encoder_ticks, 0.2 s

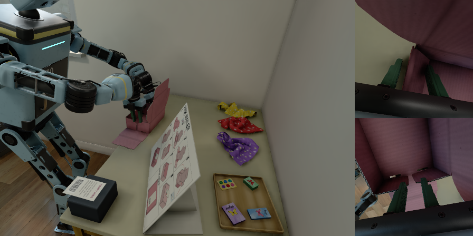R joints 90 7 -94 81 68 -82 3, 481 21 76, 12 -3 -99, 95 -28 13, 28. L joints 68 40 -69 93 45 -62 38, 571 208 49, 46 -13 -88, -26 -96 1, 46. Torso joints 482. Base. Camera 706 -896 652, -1 86 -51, 100 5 7
3071,2123,982,2966,2821,1116,2082,28,2822,2508,1258,3107,2559,1339,2480,46,482,0,0,2048

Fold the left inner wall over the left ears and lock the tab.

3060,2122,976,2957,2821,1123,2079,32,2819,2495,1227,3099,2485,1349,2514,46,481,0,0,2048
